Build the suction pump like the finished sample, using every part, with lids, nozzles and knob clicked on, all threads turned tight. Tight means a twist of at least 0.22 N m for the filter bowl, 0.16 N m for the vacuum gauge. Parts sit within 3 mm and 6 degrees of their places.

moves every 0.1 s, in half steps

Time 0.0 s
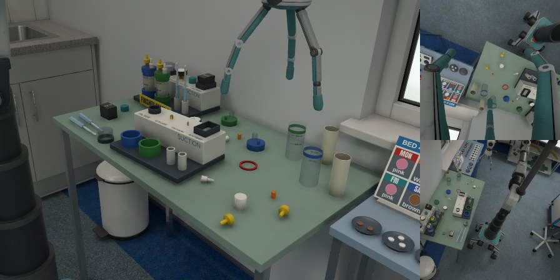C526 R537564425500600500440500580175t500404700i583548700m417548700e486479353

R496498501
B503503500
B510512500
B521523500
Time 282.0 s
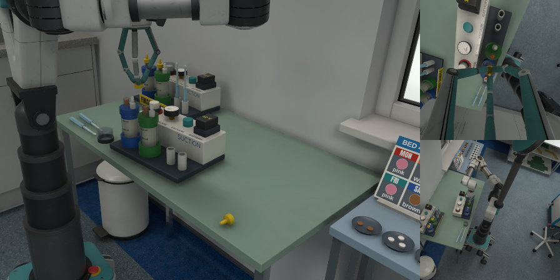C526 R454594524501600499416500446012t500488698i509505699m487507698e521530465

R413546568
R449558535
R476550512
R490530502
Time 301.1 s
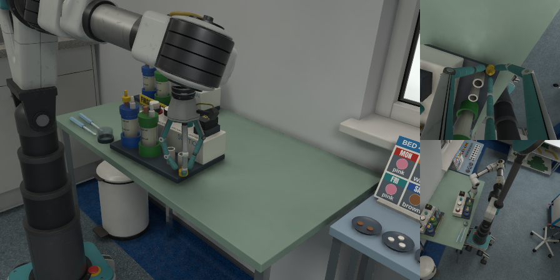C526 R490642486500600500422500437026t500481699i516509700m481511699e499543402

Rt500505500i495497500m503498500
Rt500505500i495497500m503498500
Rt500499500i499499499m503498500
Rt500499500m503498501
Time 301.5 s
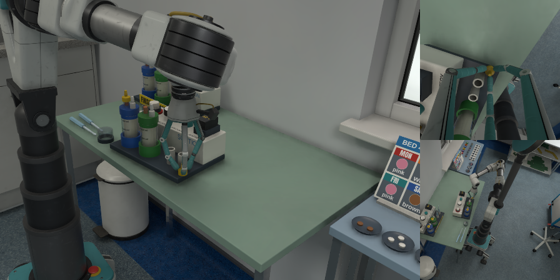C526 R490642486500600500422500437021t500483700i513508700m485509699e499543402

Ri500499499m504498500
Rt500504499i495497499m503498499
Rt500509498i490494497m507496497
hold
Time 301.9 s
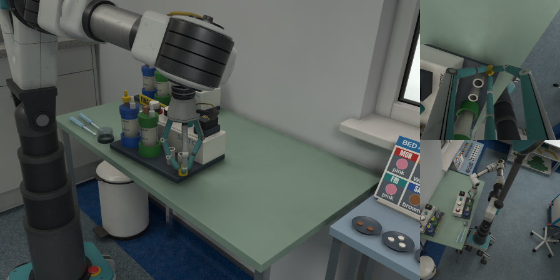C526 R490642486500600500422500437016t500485699i511506699m487508699e499543402

Rt500507498i491495497m507496497
Rt500506498i491495497m508496497
Rt500507498i490495497m509495497
Rt500508497i489494496m511494496
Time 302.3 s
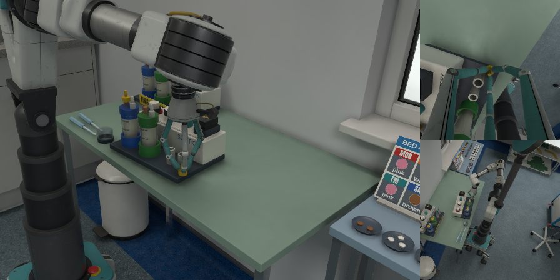C526 R490642486500600500422500437012t500488698i510505699m487507698e499543402

Rt500509497i487493495m512493496
Rt500510497i486492494m514493495
R497496500t500510496i484491493m516492494
R496472501t500512496i483491493m517492494
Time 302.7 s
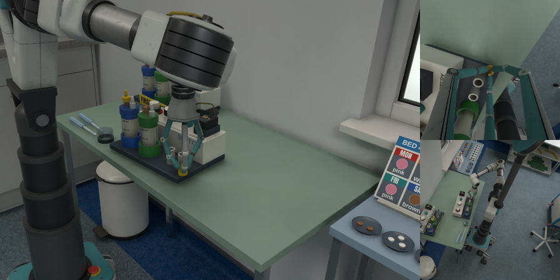C526 R490642486500600500422500437012t500489698i510505699m487506699e499543402

R495438503t500513495i481490492m519491493
R490396510t500508497i487493495m513494495
R482368520500502500500
R467356537500504500500
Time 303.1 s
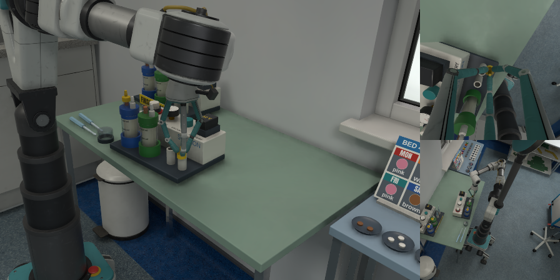C526 R489627488500600500422500438012t500489698i510505699m487506699e498540401

R454358556500508500500t500510496i484491493m515492494
R439372577499510498500t500511496i482490492m517491493e567478592
R427386592497510500500t500513495i480489491m519490492e584476627
R416396600498512501500e585470653
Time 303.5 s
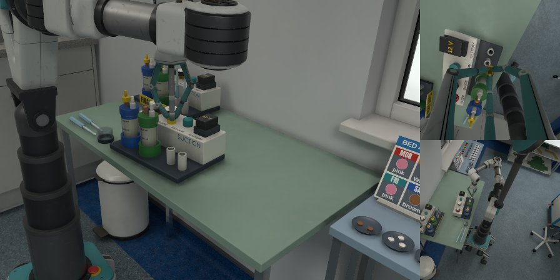C526 R482609497501600501419501441012t500489698i510505699m487506699e507537413

R406406600498512501500e578466668
R398426598500510500500t500508497i487493494m513494495e565462677
R395452588500508500500t500510497i485491494m515492494
R418494564500506500500t500508497i487493494m513494495
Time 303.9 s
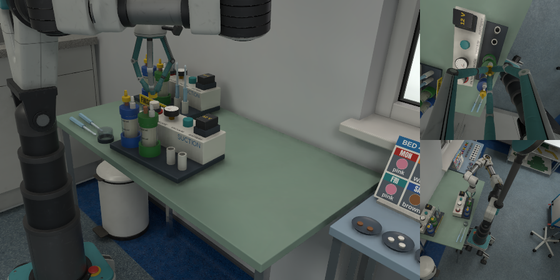C526 R467597513501600500416501446012t500489698i510505699m487506699e519531442

R446530538
R473540514
R488534504
hold
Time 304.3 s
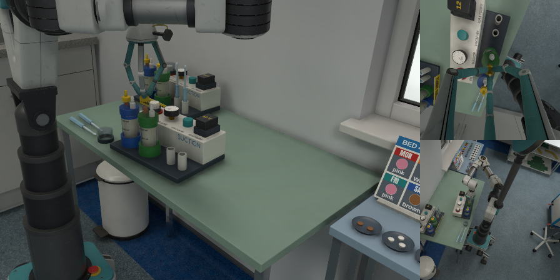C526 R461602517500600500415500447012t500489698i510505699m487506699e521533453

hold
hold
hold
hold
R500500503496500505500
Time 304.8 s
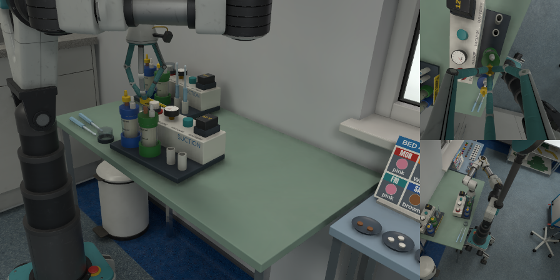C526 R461602517500600500415500447012t500489698i510505699m487506699e521534453

R503502508486500512500
R508506511479500519500
R510508515473500524500
R511510516471500525500
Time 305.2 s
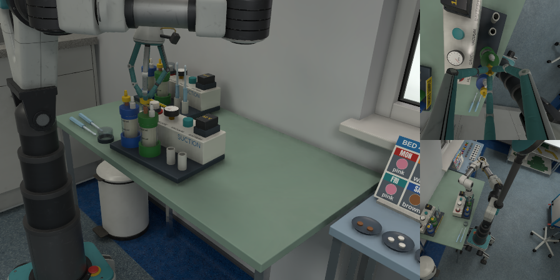C526 R462603518490599489416486448012t500489698i510505699m487506699e521536455

R507510514474500523500
R504510509481500515500
R500508503
R494506499497500502500
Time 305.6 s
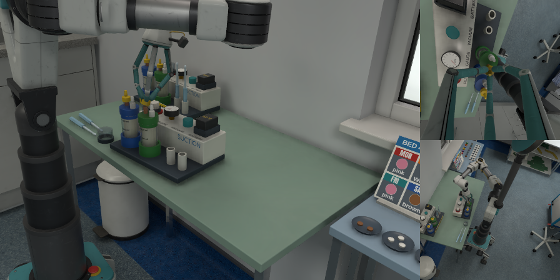C526 R462605519482596480418474450012t500489698i510505699m487506699e521539458

R492502496
R492500496
R492500496504500495500
R491500494512500489500
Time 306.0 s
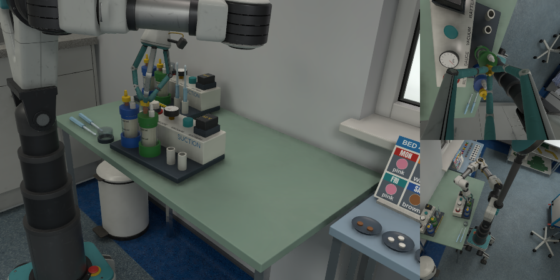C526 R462605518482596480417474450012t500489698i510505699m487506699e521539458

R489498491521500481500
R486498488527500476500
R488500489527500476500e499480460
R490502492525500480500
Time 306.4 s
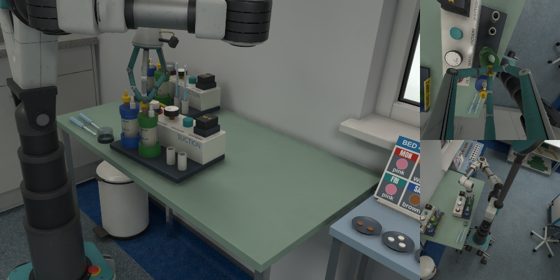C526 R461606517493599492416490447012t500489697i511505699m487507699e521537455

R492502496519500485500t500508498i485492495m514493495
Rt500510497i483491494m516492494
Rt500512496i481490492m518490492
Ri480490491m519490492
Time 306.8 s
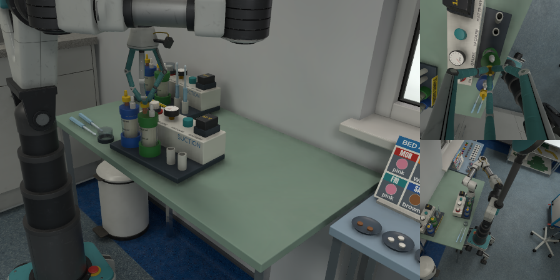C526 R461606517499600500415500447012t500489698i511505699m487506699e521535453

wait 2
R497506500
R497512500
R497518500
R496522501
R498526501
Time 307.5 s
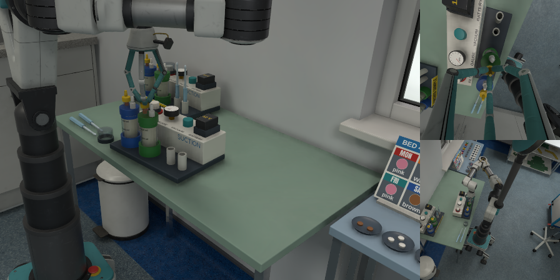C526 R461607517500600500415500447012t500489698i511505698m487506698e520536452

R498528501
hold
hold
R497512500
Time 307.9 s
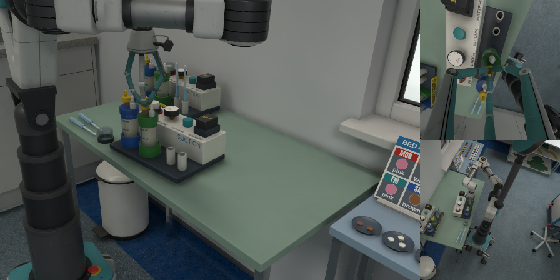C526 R461608517500600500415500447012t500489698i511504697m486506698e520537452

R497506500
R497500500
R497496500
hold
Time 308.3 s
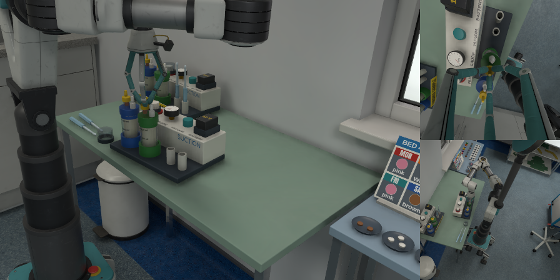C526 R461608517499600500415500447012t500489698i511504698m486506698e520537452

hold
Rt500510496i483492494m517492494
Rt500508498i486494496m514494496
hold
Ri486494495
Rm513494495
Rt500503499i491497497m509497497
Rt500495500i501502499m501501499
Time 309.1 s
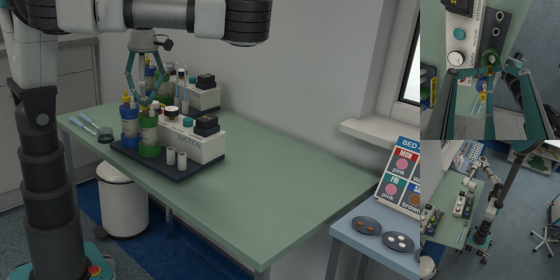C526 R461607517499600500415499447012t500489698i511504699m486506699e520537452

Rt500489501i508506500m495505500
Rt500488502i509507501m493506501
Rt500493501m494504501
Rt500499500
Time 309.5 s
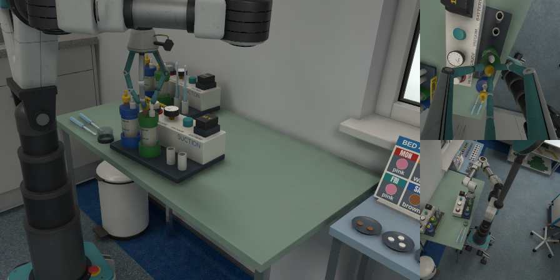C526 R461607517499600500415499447032t500478699i520511699m481511699e520537452

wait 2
R484470511500492500500t500494500i505503500m495503500
R464444525500480500500t500488500i510506500m490506500
R429438552500454500500t500484500i513508500m486508500e505464616
R399452572499430498500e497464670
